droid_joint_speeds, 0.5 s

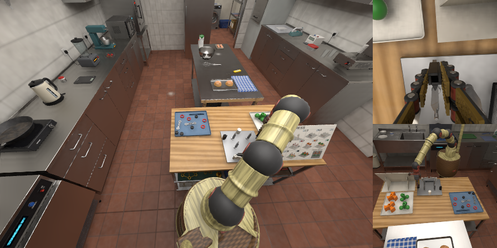R joints 66 44 21 65 1 49 -132, 325 -662 934, 1 0 -100, -91 41 -1, 20. Torso joints 306. Base. Camera 44 150 1793, 57 -26 -78, -42 -91 0

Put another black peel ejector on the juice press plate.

[0.00, 0.02, 0.00, -0.01, 0.00, -0.01, 0.00, 1.00, 0.000, 0.000, 0.000, 0.000]
